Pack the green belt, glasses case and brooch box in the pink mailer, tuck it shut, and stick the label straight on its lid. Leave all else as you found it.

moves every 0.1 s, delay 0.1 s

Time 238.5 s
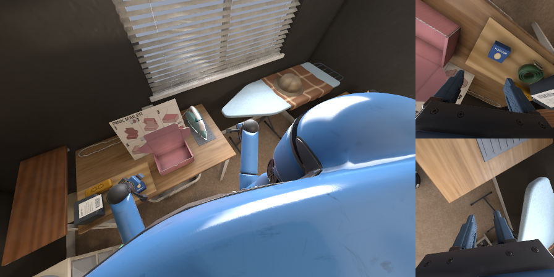C559 R546686369496591542472459587036e543651267 L400690294475588540430512430080e455649203

R462496487504464489500 L489502493496511509500
R463495486504464490500 L495500497498506505500
R464495485505465490500 L499500499
R465495482505465490500 L500500500
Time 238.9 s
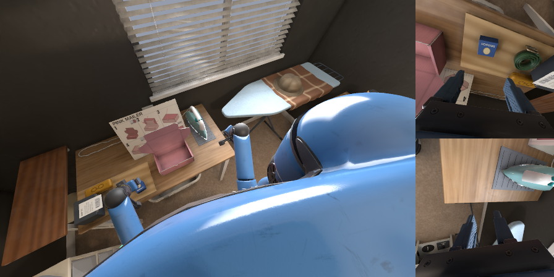C559 R528684362487589543420465549036e543651260 L396691291471587540419500441080e457649202

R466494481506464490500
R468494480507464490500
R469494479507465490500
R470493478507465490500
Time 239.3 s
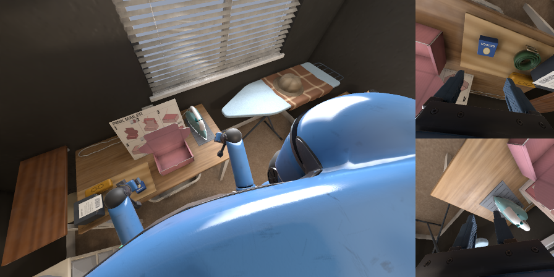C559 R515682354479588543403476503036e545650255 L396691291471587540419500441080e457649202

R472493477508465490500
R475494477508467491500
R478494478507470492500
R483495484506478494500
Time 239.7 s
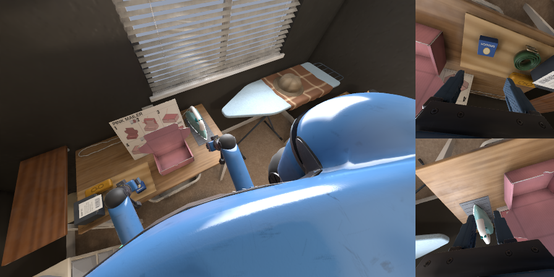C559 R503679344471587540412493452036e549649250 L396691291471587540419500441080e457649202

R489497490504486496500
R495499495501493498500
R498500498500497500500
hold
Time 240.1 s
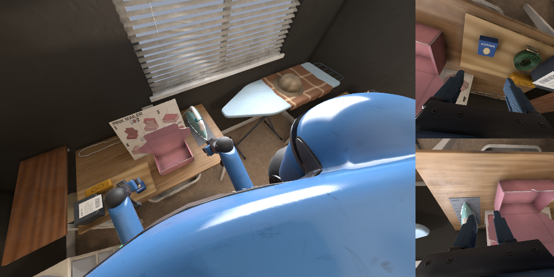C559 R499678340468587539423500436036e552649249 L396691291471587540419500441080e457649202

hold
L500500500
R500504500e500505501 L500505500e500505500
R500513500e500514501 L500513500e500513500
R500520500e500520500 L500520500e500519499
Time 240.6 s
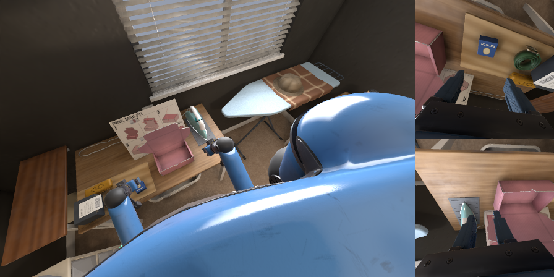C559 R499678340468587539423500436036e552649249 L396692292471587540419500441080e457649202

R500524501e500521499 L500524500e501521499
R500525501e501520499 L500524500e501520499
R500522500e501520499 L500521500e500520499
R500515499e500520501 L500515500e500520500
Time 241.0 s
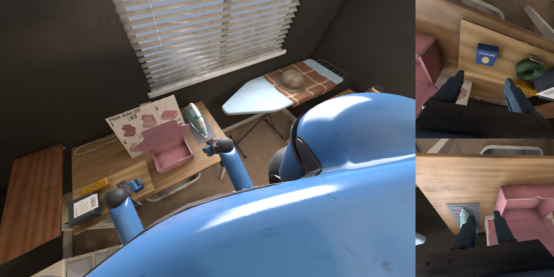C559 R499680340468587539423500436036e552649248 L396693291471587540419500441080e458649201

R500507499e499515502 L500507500e500514500
R500501500
hold
hold
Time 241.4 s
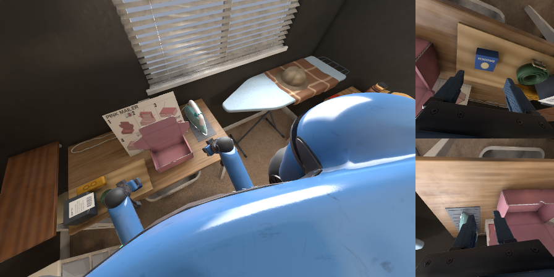C559 R499678340468587539423500436036e552649249 L396691291471587540419500441080e457649202

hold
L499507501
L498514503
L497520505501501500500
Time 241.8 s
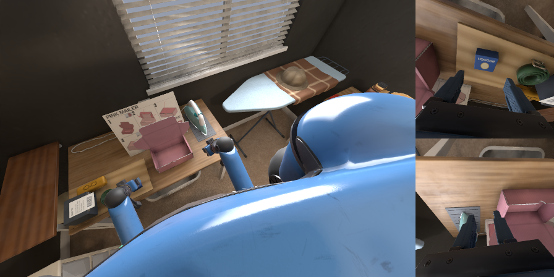C559 R499678340468587539423500436036e551649249 L396693292471587540419500441080e457649202

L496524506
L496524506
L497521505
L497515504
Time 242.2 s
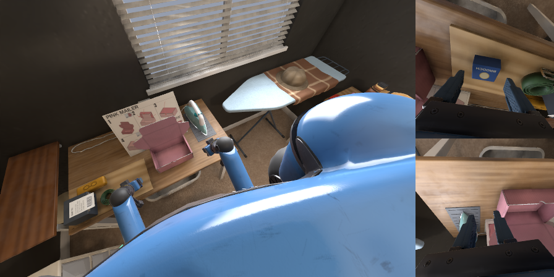C559 R499678340468587539423500436036e552649249 L394702294471586541419501442080e456649204

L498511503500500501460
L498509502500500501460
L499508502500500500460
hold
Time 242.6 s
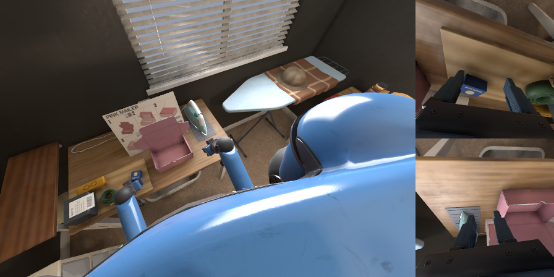C559 R499678340468587539423500436036e551649249 L393708296470586541419500442080e455650205

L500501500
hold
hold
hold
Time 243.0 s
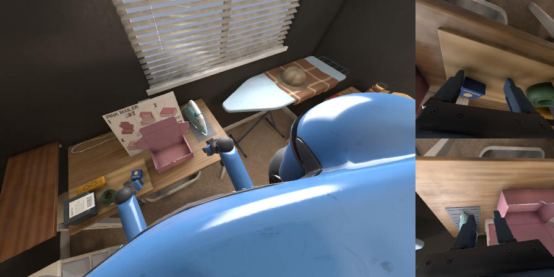C559 R499678340468587539423500436036e552649249 L393709296471586541419500442080e455650206

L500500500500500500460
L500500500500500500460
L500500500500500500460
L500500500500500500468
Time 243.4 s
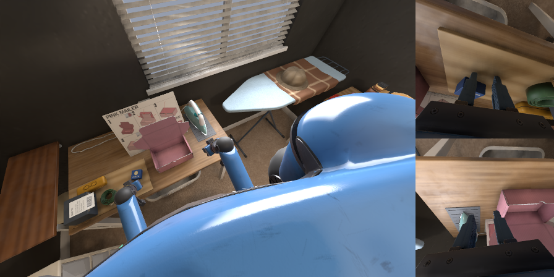C559 R499678340468587539423500436036e552649249 L393709296471586541419500442025e455650206

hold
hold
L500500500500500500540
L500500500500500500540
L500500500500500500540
